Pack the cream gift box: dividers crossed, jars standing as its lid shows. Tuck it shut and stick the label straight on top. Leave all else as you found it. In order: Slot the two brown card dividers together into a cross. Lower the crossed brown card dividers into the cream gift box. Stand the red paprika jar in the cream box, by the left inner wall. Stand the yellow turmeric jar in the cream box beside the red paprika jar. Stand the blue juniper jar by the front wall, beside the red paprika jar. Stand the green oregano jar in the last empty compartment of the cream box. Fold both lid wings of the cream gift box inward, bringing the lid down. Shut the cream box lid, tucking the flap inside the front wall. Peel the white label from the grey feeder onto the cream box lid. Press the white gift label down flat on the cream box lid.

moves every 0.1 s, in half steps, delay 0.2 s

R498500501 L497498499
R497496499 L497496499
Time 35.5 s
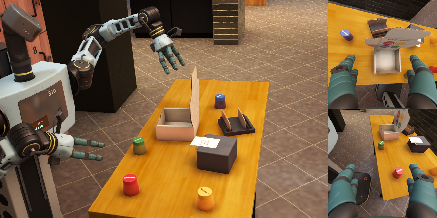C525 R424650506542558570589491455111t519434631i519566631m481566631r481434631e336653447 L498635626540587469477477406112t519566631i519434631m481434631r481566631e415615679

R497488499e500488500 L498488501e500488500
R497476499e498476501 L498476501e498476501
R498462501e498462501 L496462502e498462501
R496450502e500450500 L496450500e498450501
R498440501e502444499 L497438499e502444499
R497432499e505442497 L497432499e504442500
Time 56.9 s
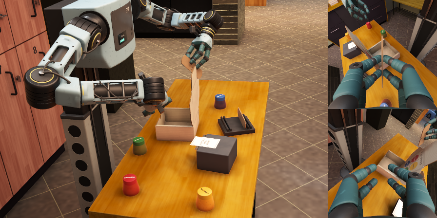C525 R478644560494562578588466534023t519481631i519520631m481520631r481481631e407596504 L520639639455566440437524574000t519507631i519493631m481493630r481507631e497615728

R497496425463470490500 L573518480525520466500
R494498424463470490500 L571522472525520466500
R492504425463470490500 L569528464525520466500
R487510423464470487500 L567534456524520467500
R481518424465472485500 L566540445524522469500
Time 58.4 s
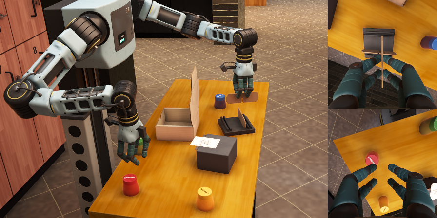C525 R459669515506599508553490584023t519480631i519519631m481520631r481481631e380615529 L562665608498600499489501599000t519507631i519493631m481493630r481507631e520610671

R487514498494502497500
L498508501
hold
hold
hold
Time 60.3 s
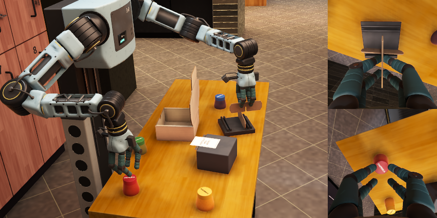C525 R455674513510599502553493584023t519480631i519519631m481520631r481481631e377617535 L564672606501600500490500600000t519506630i519493630m481493630r481506630e519612669

L499512503
L497512504
L497512504
L499514503
L499516503
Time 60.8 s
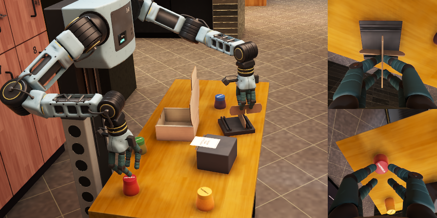C525 R455674513510599502553493584023t519480631i519519631m481520631r481481631e377617535 L563674606501600500490500600000t519506630i519494630m481493630r481506630e518612668

L499518503
L499518503
L499518503
L499516503
L499516503
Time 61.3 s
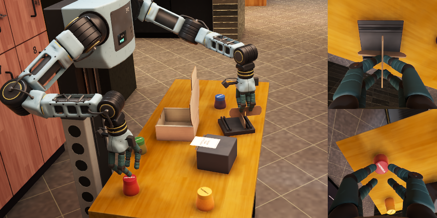C525 R455674513510599502553493584023t519480631i519519631m481520631r481481631e377617535 L563677606501600500490500600000t519506630i519494630m481493630r481506630e518613667

hold
L499510503
hold
hold
L499494503
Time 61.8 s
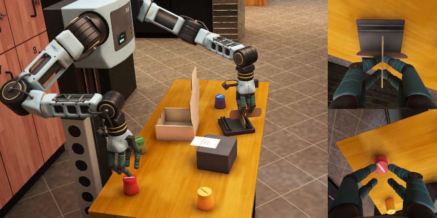C525 R455674513510599502553493584023t519480631i519519631m481520631r481481631e377617535 L564678606501600500490500600000t519506630i519494630m481493630r481506630e517613667

L498480505
L495464512502500499500
L487452523503502496500
L473452552505508493500e513496572
L457458581509512491500
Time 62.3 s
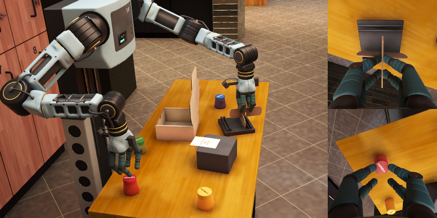C525 R455674513510600502553493584023t519480631i519519631m481520631r481481631e377617535 L563675607501600501490499600000t519506630i519494630m481493630r481506630e518613670

L445468606511516490500
L437476617511518490500
L428480617511518494500
L419480612509516500500
L410478604505514509500
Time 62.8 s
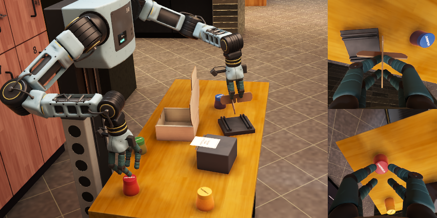C525 R455674513510599502553493584023t519480631i519519631m481520631r481481631e377617535 L554667626510599506500494600000t519506630i519494630m481493630r481506630e518614695

L401476595502514517500
L394474583498512526500
L389472572494510532500
L381470553491508534500
L375472529491508534500e471480552
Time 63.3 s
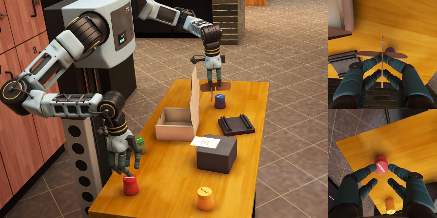C525 R455674513510599502553493584023t519480631i519519631m481520631r481481631e377617535 L531661647500600505512495599000t519506630i519494630m481493630r481506630e509611717

L377478490492508527500
L387486453493506517500
L403494418496506505500
L418500396497504495500
L434504379498504488500e545542375
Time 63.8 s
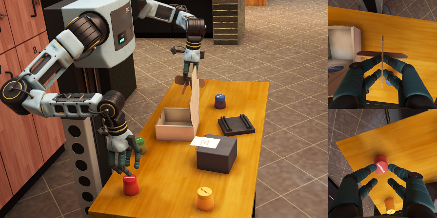C525 R455674513510599502553493584023t519480631i519519631m481520631r481481631e377617535 L506657644485599500518502598000t519506630i519494630m481493630r481506630e507612719

L445508373499502485500e549522361
L452510374500502482500e548500355
L459514379500502482500e534496358
L473520397501502484500
L489524418500502487500
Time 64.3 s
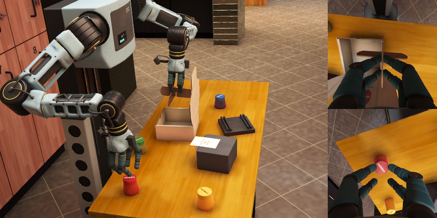C525 R455674513510600502553493584023t519480631i519519631m481520631r481481631e377617535 L496659620494600501520500598000t519506630i519494630m481493630r481506630e517617690

L504524451
L515522476
L515516494
hold
Li500528481m500528482
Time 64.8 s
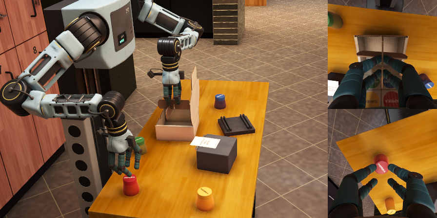C525 R455674513510599502553493584023t519480631i519519631m481520631r481481631e377617535 L495664606502600501521498598000t519506630i519494630m481493630r481506630e517617678

hold
hold
R503498514505504502500
R509496529511512503500
R517494550516520505500
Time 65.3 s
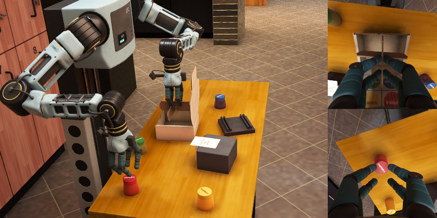C525 R455674513510599502554493584023t519480631i519519631m481520631r481481631e377617534 L495665606502600501521499598000t519506630i519494630m481494630r481506630e517618678

R523494565522526507500
R525494573527530508500
R527492576530534509500
R527492578530534509500
R528492580530534509500
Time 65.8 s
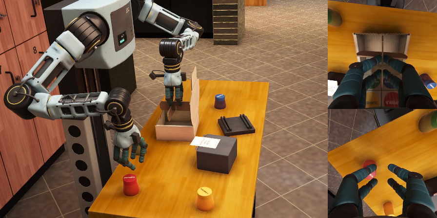C525 R459673525507599515567484572023t519480631i519519631m481520631r481481631e382622533 L496665606502600501521499598000t519506630i519494630m481494630r481506630e517618678

R528492580530534509500
R528490580531534511500
R528490580531534511500
R530490579531534511500
R530490579530534509500e523520509
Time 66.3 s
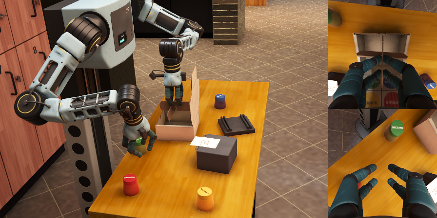C525 R466671543506593537586477545023t519480631i519519631m481520631r481481631e388628534 L496665606502600501521499598000t519506630i519494630m481494630r481506630e517618678

R531488576530532509500e519516506
R531488576531532511500e519518510
R530488575531534511500e519526524
R530486575529534512500e519532533
R530486575529534512500
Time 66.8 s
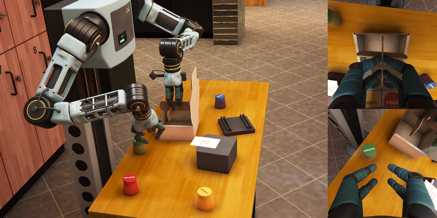C525 R473669560509583554596478518023t519480631i519519631m481520631r481481631e393633537 L495665606502600501521499598000t519506630i519494630m481494630r481506630e517617678

R532484574530532514500
R531484572532532513500
R532484569530532514500
R531486567529530512500
R527490565524526512500
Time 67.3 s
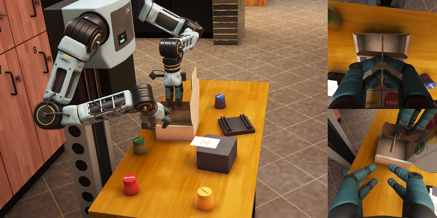C525 R480666574516572567599486492023t519480631i519519631m481520631r481481631e396640545 L496665606502600501521499598000t519506630i519494630m481494630r481506630e517618678

R524496559521522509500
R516506548
R511512535
R504510520
hold
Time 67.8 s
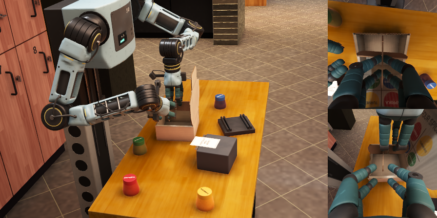C525 R486665587522563574597496475023t519480631i519519631m481520631r481481631e398643552 L496665606502600501521499598000t519506630i519494630m481494630r481506630e517618678

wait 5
R498500501
hold
hold
R501510511t500502499i500497499m500497499r500503499
R507518521502500499500t500507498i500489497m500490497r500510497
R510526531t500503499i500496499m500497499r500503499
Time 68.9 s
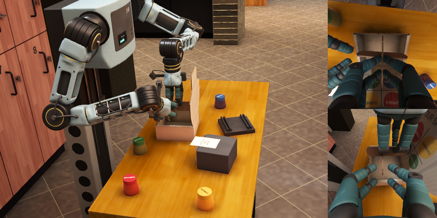C525 R486666589523563574597496474022t519481631i519519631m481519631r481481631e398643553 L496665606502600501521499598000t519506630i519494630m481494630r481506630e517618678

R509526534t500507498i500490497m500490497r500510497
R506522529t500500501i500499500m500499500r500501500e504506520
R505516522t500506498i500491497m500491497r500509497
R503508514t500499501i500500501m500501501r500499501
Rt500498501i500505502m500504502r500495502
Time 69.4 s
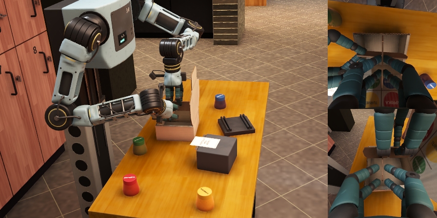C525 R488671594523562575597496474008t519487630i519511629m481511629r481489629e400645556 L496665606502600501521499598000t519506630i519494630m481494630r481506630e517617678

Ri500507503m500506503r500493503
R498500501
Rr500498501
Ri500501500
Rt500504500i500495500m500496500r500505500
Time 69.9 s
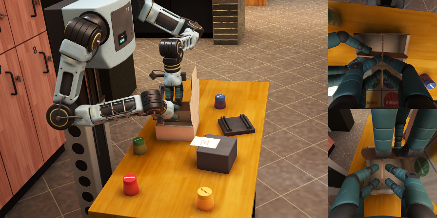C525 R489672595523562575597495474013t519485631i519515631m481515631r481485631e400645557 L496665606502600501521499598000t519506630i519494630m481494630r481506630e517617678

R499502503 Lt500483491m500528481r500472481
Rt500504500i500495500m500495500
R499502503t500504500i500495500m500496500r500505500
Rt500504500i500495500m500496500r500505500
Rt500504500i500495500m500495500r500505500
Rt500505500i500499500r500501500 L498494501
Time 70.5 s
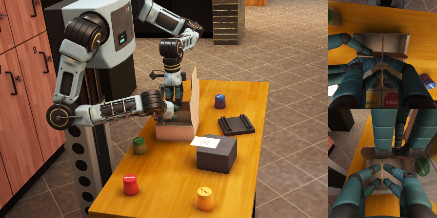C525 R489673595523562575597495474001t519491631i519509631m481509631r481491631e400645557 L496665606501600501521499598000t519506630i519494630m481494630r481506630e517617678

Rt500504498i500492496m500494497r500507497 L498486501
Rt500511494i500481489m500483490r500519490 L498478501
Rt500517489i500471481m500473482r500529481 L496474502
Rt500518489i500470480m500471481r500530480 L498472501
Ri500471481 L498470501e512480496
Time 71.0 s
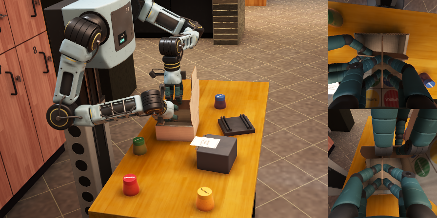C525 R489672596523562575597495474000t519493630i519506630m481507630r481493631e400645557 L495662606502600501521499598000t519506630i519493630m481494630r481506630e517617678

R497506499 L494470501499502498500e515472494
L484472504500506496500t500482490i500529481m500528482e515472490
L476476506502508495500e511476487
L472480508502508495500e510476485
L477486508502506495500e510478488
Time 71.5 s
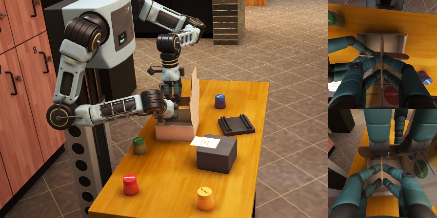C525 R489671596523561576597495475000t519493629i519505630m481507631r481494631e400645557 L494659606504600501523498597000t519505630i519492631m481493630r481506630e519613676

L485496506501504497500
hold
hold
hold
hold
hold
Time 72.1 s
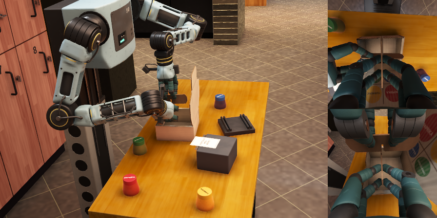C525 R489673595523562575597495474000t519493629i519506630m481507631r481494631e400645557 L491657607507600501525497597000t519505630i519493631m481493630r481506630e520610675

L498500501
L497500499
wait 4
L496504502
L495508503502500499500
L496512502
L498512501
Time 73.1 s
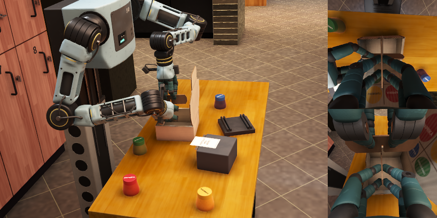C525 R489673595523562575597495474000t519493629i519506630m481507631r481494631e400645557 L491658607507600502525497597000t519505630i519493631m481493630r481506630e520611674

L498512501
L499512503
L499514503
L501516502
Ri500471480r500528481 L501516502
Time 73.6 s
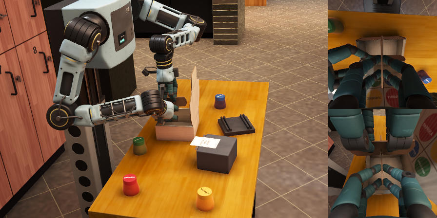C525 R489673595523562575597496474000t519493629i519506630m481507631r481494631e400645557 L490661607507600502526496597000t519505630i519493631m481493630r481506630e520611674

L501516502
L499516503
L499518503
L499518503
L499518503
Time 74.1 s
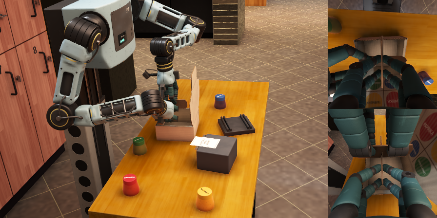C525 R489673595523563574597495474000t519493629i519506630m481507630r481494630e400645557 L491664607507600502525496597000t519505630i519493631m481493630r481506630e519612675

L499516503
L499514503
L499512503t500482489i500528482
hold
hold
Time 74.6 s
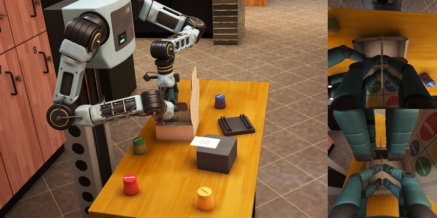C525 R489673596523563574597495474000t519493630i519506630m481507630r481494630e400645557 L491666607507600502525496597000t519505630i519493631m481493630r481506630e519613675

hold
R497496499t500514493i500477486m500479487r500522487
Rt500505498i500492496m500492496r500508496
Rt500499500i500501500m500501500r500499500
R496494497t500497500i500503500m500503500r500497500
R493484486t500495500i500505500m500505500r500495500
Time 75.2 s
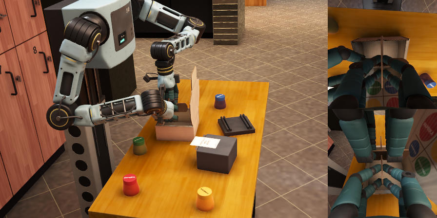C525 R489673595523563574597495474000t519492630i519507631m481508631r481493631e400645557 L491667607507600502525496597000t519505630i519493631m481493630r481506630e519613675

R488474468499500498500t500482500i500519500m500519500r500481500
R484466443495494494500t500478501i500524500m500523500r500475500
R479466425490486489500t500483501i500520500m500519500r500480500
R480476418484478483500i500511500r500489500
R480486418482472478500t500497500m500504500 L500498500
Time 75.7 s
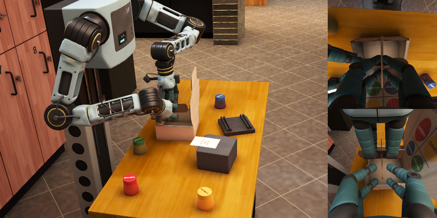C525 R487668589523563574597493476035t519473631i519525631m481525631r481475631e398643552 L491667607507600502525496597000t519505630i519493631m481493630r481506630e519614675

R482496423478470475500 L506496499499498503500
R482500426476468476500 L512492498497496506500
R483502428475468477500e497480463 L519490497496494509500
R481502429475468477500 L520490496496494509500
R480502427475468477500 L517492498497494506500
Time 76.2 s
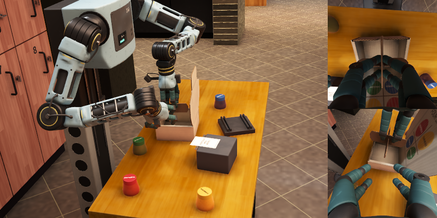C525 R483666571519570568597475499047t519468631i519532631m481532631r481468631e397638542 L492666607505600501524497597000t519505630i519493631m481493630r481506630e519613677

R477502426474468480500 L511494499
R475502423474468480500 L506496499499498503500
R473500424474468480500 L503498501
R471500423472468481500
R469500424470468482500
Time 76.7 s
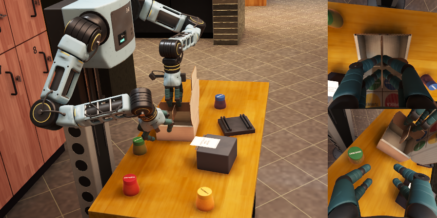C525 R478667554516580558589462527047t519468631i519532631m481532631r481468631e394633535 L495665606500600500521500598000t519505630i519493631m481493630r481506630e519613678

R467502425471468484500
R465502424469470484500
R463506425467472488500
R459508427463472490500
R457512430462474493500
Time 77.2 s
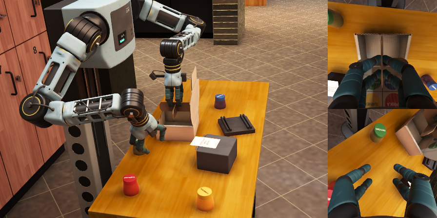C525 R471668537515588544574460555047t519468631i519532631m481532631r481468631e388626531 L495665606500600500521500598000t519505630i519493631m481493630r481506630e519613678

R453514432460476496500
R453516436459480499500
R454516443460482501500
R458516450463484503500
R463514460469486505500
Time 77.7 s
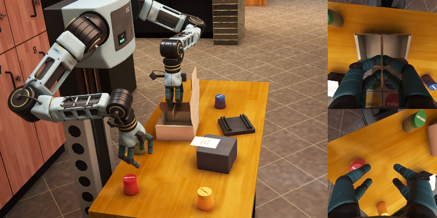C525 R461671520513598518559478577047t519468631i519532631m481532631r481468631e381620533 L495665606500600500521500598000t519505630i519493631m481493630r481506630e519613678

R472510472477490503500
R481506481485492501500
hold
hold
R498500501498500501500
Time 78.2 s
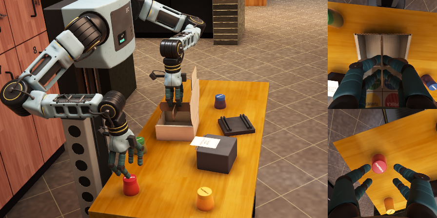C525 R455674513510599503553492584047t519468631i519532631m481532631r481468631e377617535 L495665606500600500521500598000t519505630i519493631m481493630r481506630e519613678

hold
hold
hold
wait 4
R499504503t500501500i500499500m500499500r500501500 L505520504
R499510503 L509542504496502500500
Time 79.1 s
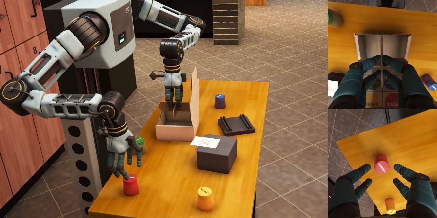C525 R455674512510599502553493584047t519468631i519532631m481532631r481468631e377617534 L495665606500600500521500598000t519505630i519493631m481493630r481506630e519613678

R499516503 L509564504
R497518504 L505574504
R497520504 L500572504
R499520503 L497564504
R499518503 L498548501
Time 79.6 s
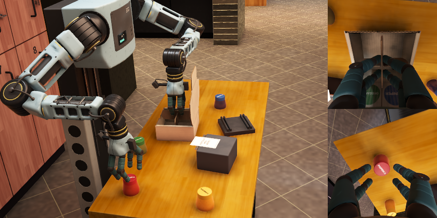C525 R455678512510599502553493584046t519469631i519531631m481531631r481469631e377617535 L497679606500600498522502598000t519505630i519493631m481493630r481506630e517617680

R499518503 L498534501
R498516501 L501524502
R499514503 L499520503500500500500
R499510503 L497520504i500527483m500529481
R499506503 L497520504
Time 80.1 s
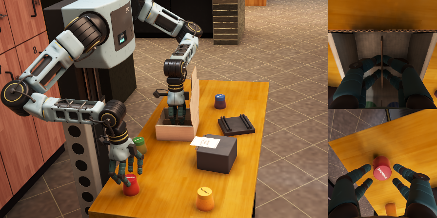C525 R455681513510599502553493584046t519469631i519531631m481531631r481469631e377618535 L497685606500600498522502598000t519505630i519493631m481493630r481506630e515620680

L499514503
hold
hold
R501500502t500506500i500494500m500494500r500506500 L499506503t500487493i500521488m500522487r500478486
R501502502t500512500i500488500m500488500r500512500 L499504503t500495498i500508497m500508496r500492496
